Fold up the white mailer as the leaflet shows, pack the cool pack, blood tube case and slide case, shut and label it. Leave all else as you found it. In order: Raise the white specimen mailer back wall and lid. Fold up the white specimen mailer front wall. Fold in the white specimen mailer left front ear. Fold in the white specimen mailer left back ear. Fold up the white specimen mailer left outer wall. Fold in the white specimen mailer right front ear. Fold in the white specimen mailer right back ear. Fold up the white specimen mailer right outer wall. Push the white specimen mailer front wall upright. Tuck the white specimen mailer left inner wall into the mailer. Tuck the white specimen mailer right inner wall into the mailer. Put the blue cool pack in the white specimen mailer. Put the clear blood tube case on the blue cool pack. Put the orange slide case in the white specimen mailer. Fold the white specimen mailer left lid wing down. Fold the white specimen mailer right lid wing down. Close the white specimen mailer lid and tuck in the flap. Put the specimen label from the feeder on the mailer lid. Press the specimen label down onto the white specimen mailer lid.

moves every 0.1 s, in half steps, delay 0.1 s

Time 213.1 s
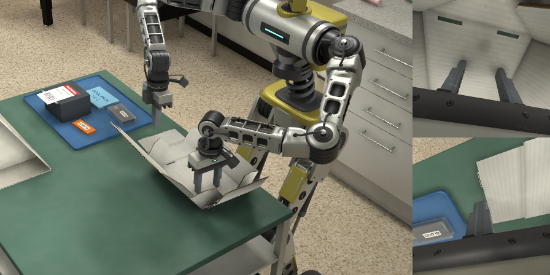C534 R472765660496600496553499415000e461676724 L513772590498600503417500445052e583715568

R496522502e498518505
hold
hold
hold
hold
hold
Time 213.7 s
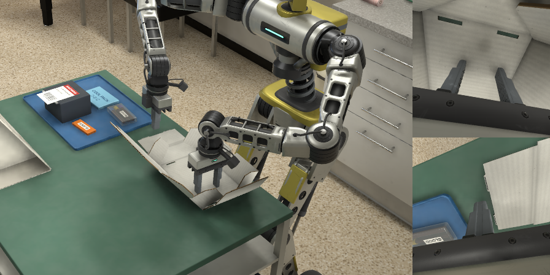C534 R471768661495600497553500415000e461680725 L513772590498600503417500445052e583714568

R492514491500498500500
R488526483500494500500
R491526480
R496518480500496500500
R501510482
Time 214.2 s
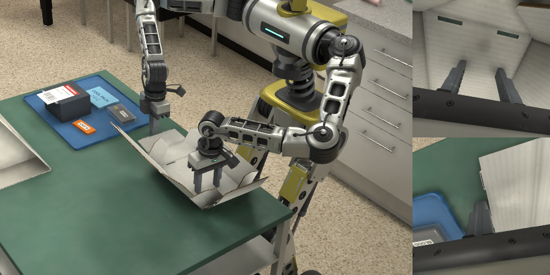C534 R470772658495600497556500417000e460682722 L513772590498600503417500445052e583714568

R505508481
R505502482497500497500
R504496485491500493500
R504490485485500491500
R504486485483500490500
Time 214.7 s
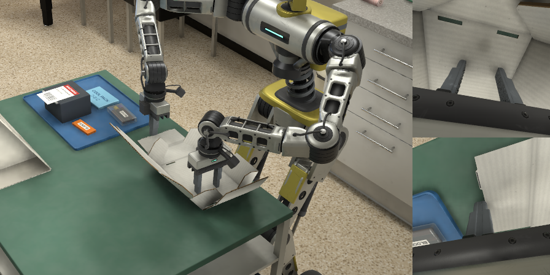C534 R470772657498600495556497417000e460682721 L513772590498600502417500445052e583714568

R506482484478500485500
R506480484475500482500
R510478483472500481500
R513476479472500480500
R516476476470500480500
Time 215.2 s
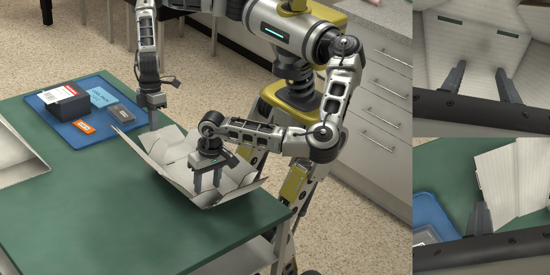C534 R471766656511596476554474420000e462683732 L513772590498600502417500445052e583714568

R518478471470500480500
R521482467472500481500
R518486471475500482500
R513488479478500485500
R506494489481500486500
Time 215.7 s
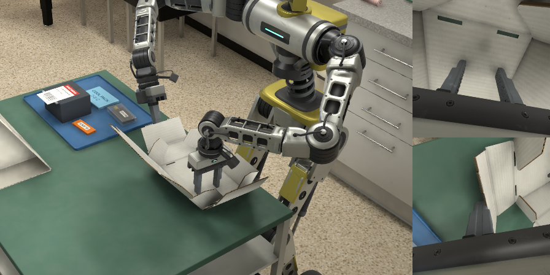C534 R475761650526585454548447430000e464687741 L513772590498600502417500445052e583714568

R492496508478500484500
R479496527474500481535
R477490527475500482500
R484484518476500484540
R492482506477500486536
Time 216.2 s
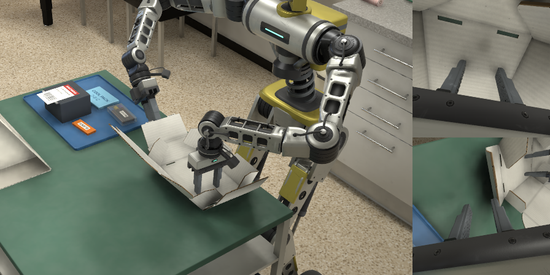C534 R472758654537568437538427444045e468692751 L513772590498600502417500445052e583714568

R498484496479500487540
R504486489484500487530
R507490486486500488500
R506500489490500491500
R502508495
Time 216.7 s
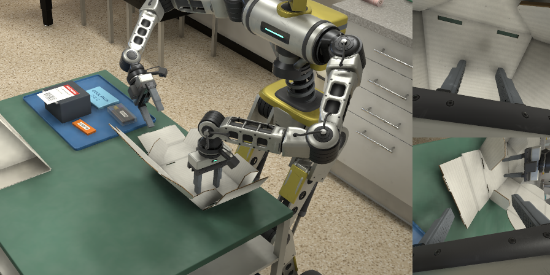C534 R473754653544552427529415457100e471695754 L513772590498600502417500445052e583714568

R498508496497500499500
hold
hold
hold
R504516485
R512528468502498499500
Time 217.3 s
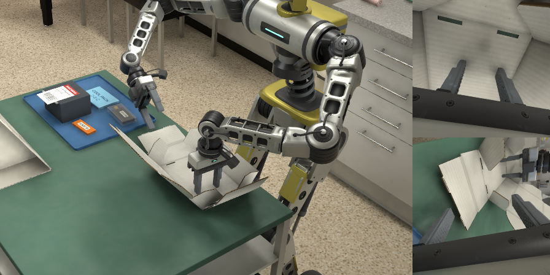C534 R473755652544550426529413459100e471696754 L513772590498600502417500445052e583714568

R523522457
R528510453
R533504451
R534500448
R530486452
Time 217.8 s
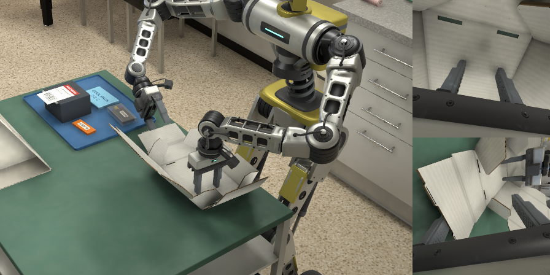C534 R480759642545550426529414459100e468700746 L513772590498600502417500445052e583714568

R528470455
R527460458
R527454458e485474471
R530456452e485474465
R533466446497500499500e486482454
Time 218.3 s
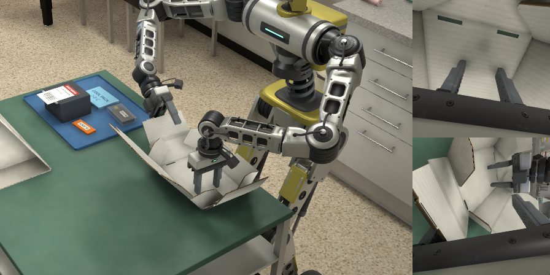C534 R488751630545551426529414458101e464697738 L513772590498600502417500445052e583714568

R536482443497500497500e489490448
R538496442496500495500e492500440
R535508446e496512445
R531518452497500497500e499520452
R524522464e501520462
